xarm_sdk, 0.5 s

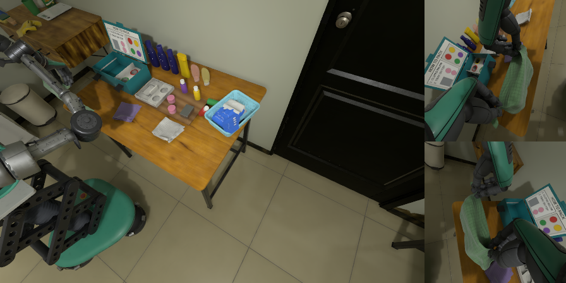R 469 62 950, -14 -12 -98, 74 64 -18, 0, tips 15 39 125, 22 51 126, 3 47 125, -13 47 122, -28 49 109. L 474 211 951, -14 14 -98, -71 67 19, 0, tips 14 -39 126, 21 -53 126, 2 -50 126, -13 -47 122, -28 -49 109. Base. Camera 229 -888 1528, 42 30 -86, 48 -87 -7
right.set_servo_cartesian([468.6, 62.1, 950.2, -169.4, -0.2, 130.9])
right.set_gripper_position(0)
right.move_thumb(15.5, 39.2, 124.5)
right.move_index(22.2, 51.4, 126.0)
right.move_middle(3.1, 47.5, 125.4)
right.move_ring(-12.9, 46.9, 121.7)
right.move_little(-27.9, 48.6, 108.9)
left.set_servo_cartesian([474.2, 210.6, 950.7, 168.8, 0.4, -133.5])
left.set_gripper_position(0)
left.move_thumb(13.6, -39.1, 125.5)
left.move_index(21.1, -52.7, 126.3)
left.move_middle(1.5, -50.0, 125.9)
left.move_ring(-12.6, -46.8, 121.8)
left.move_little(-27.9, -49.0, 109.1)
base.move(0.0, 0.0, 0.0)

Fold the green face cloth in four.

right.set_servo_cartesian([428.2, 61.7, 927.1, -165.4, -0.1, 132.0])
right.move_thumb(19.9, 75.3, 105.2)
right.move_index(18.5, 30.0, 115.5)
right.move_middle(4.7, 37.1, 118.9)
right.move_ring(-12.9, 46.8, 121.7)
right.move_little(-27.8, 49.2, 108.9)
left.set_servo_cartesian([435.2, 210.7, 926.2, 164.4, 0.1, -135.1])
left.move_thumb(20.0, -78.9, 105.2)
left.move_index(18.9, -28.7, 115.2)
left.move_middle(4.8, -38.6, 119.7)
left.move_ring(-12.6, -47.1, 121.8)
left.move_little(-27.9, -49.8, 109.1)
